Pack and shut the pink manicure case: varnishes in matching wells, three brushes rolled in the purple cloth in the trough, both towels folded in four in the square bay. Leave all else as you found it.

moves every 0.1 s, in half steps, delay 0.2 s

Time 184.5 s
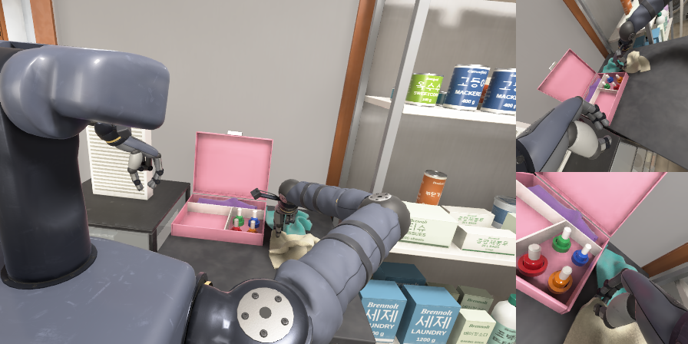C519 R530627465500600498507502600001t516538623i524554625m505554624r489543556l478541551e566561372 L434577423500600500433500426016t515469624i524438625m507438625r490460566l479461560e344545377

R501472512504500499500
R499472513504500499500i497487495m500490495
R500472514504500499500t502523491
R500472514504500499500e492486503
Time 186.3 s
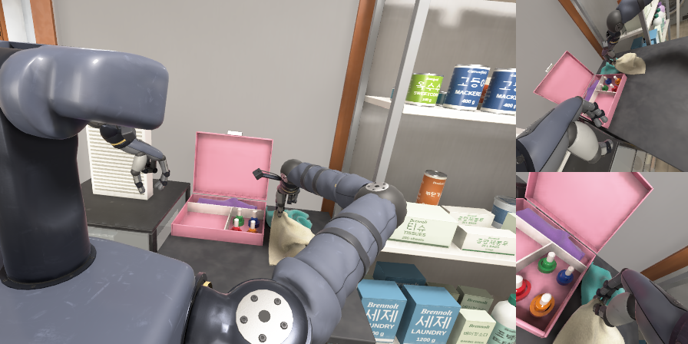C519 R530613472501600505506495600001t517538624i524553626m507554625r489543556l478541551e564556373 L441579424500600500430500429043t515482624i524424625m507424625r490460566l479461560e350546382

L591536504500522497500e565504540
L590536503500520497500
L590536503502520499500
L591536504502520499500
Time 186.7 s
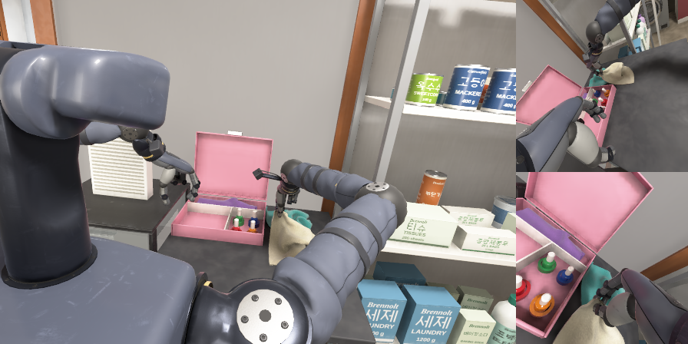C519 R530613472501600505506495600001t517538624i524553626m507554625r489543556l478541551e564556373 L461587424501600500419501441052t515487624i524420625m507420625r490460566l479461560e364547392

L593536503500522497500
L592536502500522497500e577524526
L590536503502520496500e578522521
L588536504503520498500
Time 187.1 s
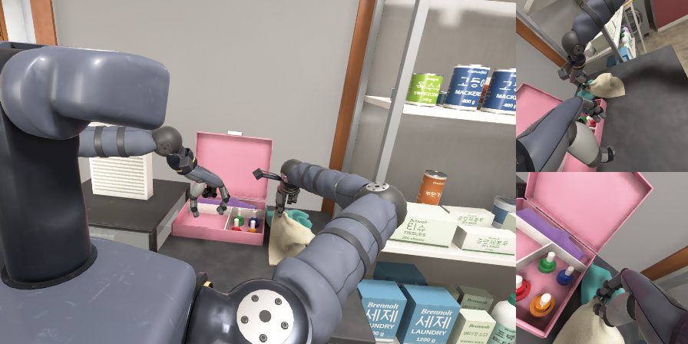C519 R530613472501600505506495600001t517538624i524553626m507554625r489543556l478541551e564556373 L481595425501600500411501455052t515487624i524420625m507420625r490460566l479461560e382552399

L587536505502520499500
L582538506500516497500
L576540507500514497500
L570542509502510499500
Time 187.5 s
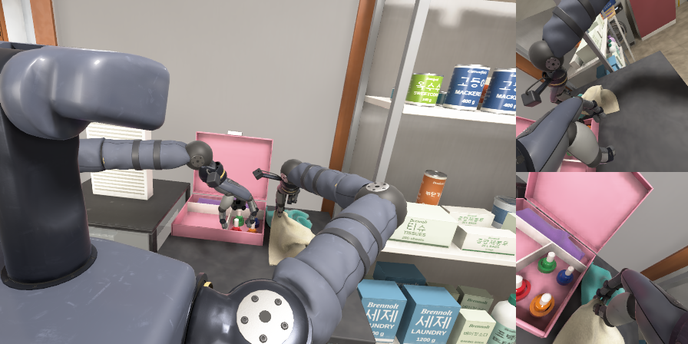C519 R530613472501600505506495600001t517538624i524553626m507554625r489543556l478541551e564556373 L500603426502600500405502469052t515487624i524420625m507420625r490460566l479461560e400559402

L564542511502508499500e570530495
L561544513502508499500e569528490
L559544515502506499500
L554544514500506500500
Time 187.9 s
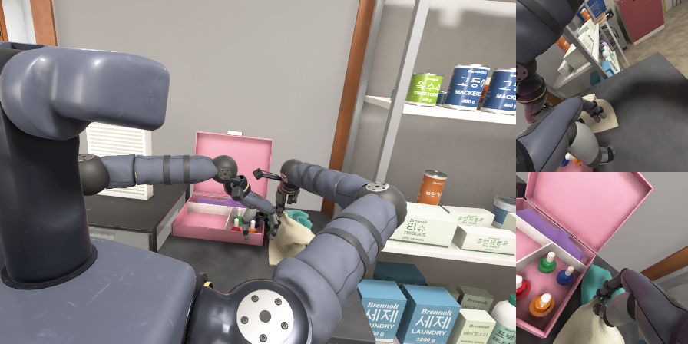C519 R530613472501600505506495600001t517538624i524553626m507554625r489543556l478541551e564556373 L515612428503600500403503476052t515487624i524420625m507420625r490460566l479461560e415567401

L545542515
L532540517502502499500
L517538517
L506534515
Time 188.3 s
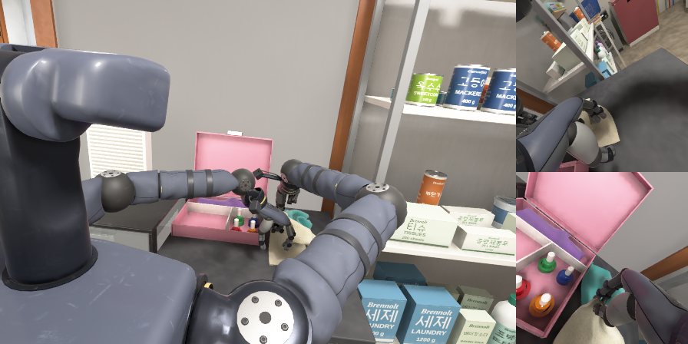C519 R530613472501600505506495600001t517538624i524553626m507554625r489543556l478541551e564556373 L526622431503600500402503480052t515487624i524420625m507420625r490460566l479461560e429575397

L504532512
L500528507
L501524502
L500518500
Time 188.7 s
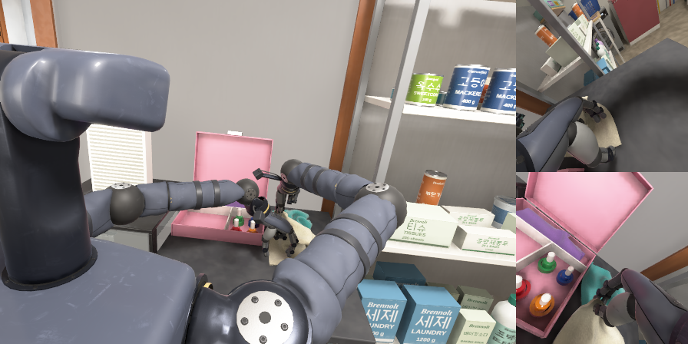C519 R530613472501600505506495600001t517538624i524553626m507554625r489543556l478541551e564556373 L528629435503600500402503480052t515487624i524420625m507420625r490460566l479461560e432579395

L500514500
L498510501
L500508500
hold
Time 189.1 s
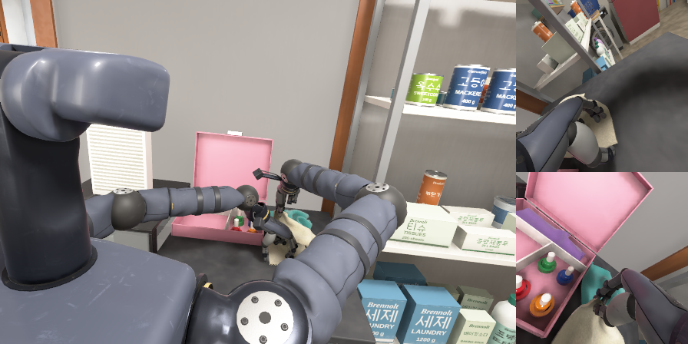C519 R530613472501600505506495600001t517538624i524553626m507554625r489543556l478541551e564556373 L528633435503600501402503480052t515487624i524420625m507420625r490460566l479461560e432581395

hold
Lm500499501
Lt500496500i500503500m500503501
L497504500t500487500i500512500m500511500
Lm500512500
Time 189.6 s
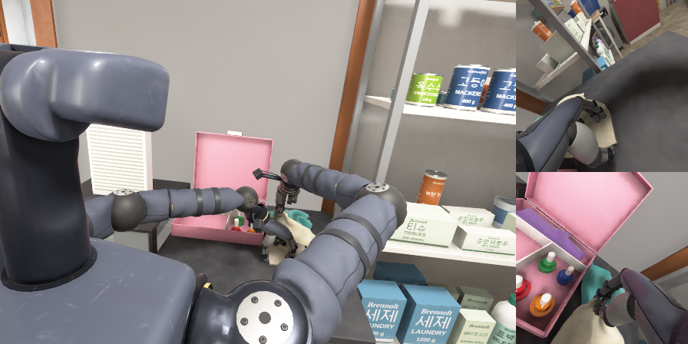C519 R530613472501600505506495600001t517538624i524553626m507554625r489543556l478541551e564556373 L528633435504600501402504480051t515486624i524421625m507420625r490460566l479461560e432582395

Lt500489500i500511500m500511500
Lt501495499i499503499m500503499l500500499
Lt501486496i499508498m499507497r500500497l500500497
Lt502479493i499511497m499511496
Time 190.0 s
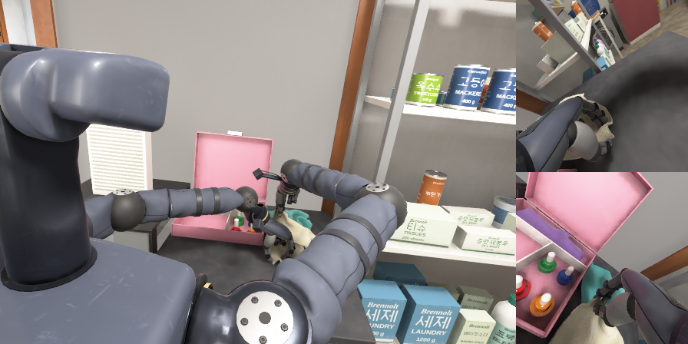C519 R530613472501600505506495600001t517538624i524553626m507554625r489543556l478541551e564556373 L528633435504600501402504480025t515473624i524432625m507433625r490460566l479461560e432582395

L500504500r500500497l501500497
Li499507499r500500497l501499497
Lt500494499i499505499m500504499
Lt500497500i499504500m500503500r500500497l500500498
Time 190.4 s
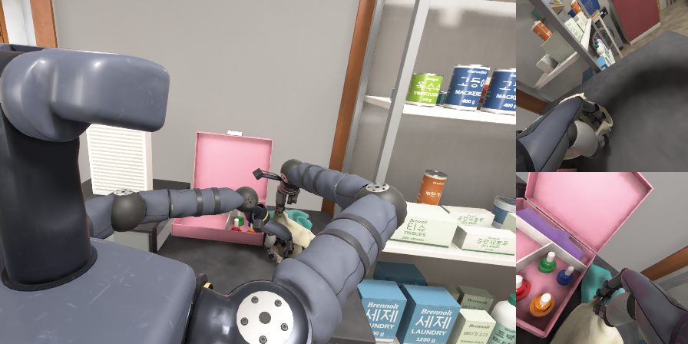C519 R530613472501600505506495600001t517538624i524553626m507554625r489543556l478541551e564556373 L528634435504600501402504480005t516459620i523439624m506440623r490460562l479461556e432582395

Lt500500501i500502500m500502500r500499497l500500498
Lt500502501m500502500l500500498
Lm500502500r500499498l500499498
Lt500502501i500501500m500501501r500499499
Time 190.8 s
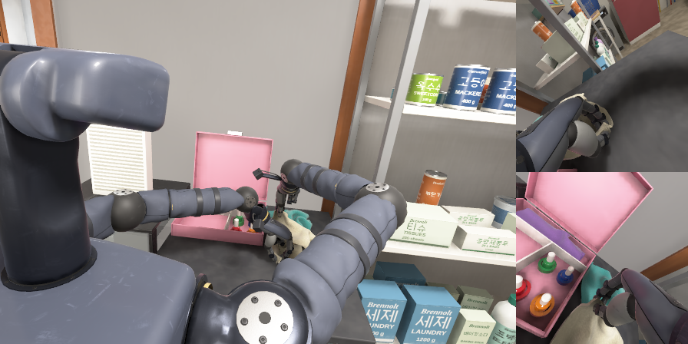C519 R530613472501600505506495600001t517538624i524553626m507554625r489543556l478541551e564556373 L528633435504600501402504480008t516462622i523440624m506440624r490459558l479460553e432582395

Lt500502501i500500501m500500501l500499500
Lt500503501m500499501r499499502l500500502
Lr499500503l500501503
Lr500500503
Lr500501503l501501502
Lt500497500i500501500m500501500l501500502
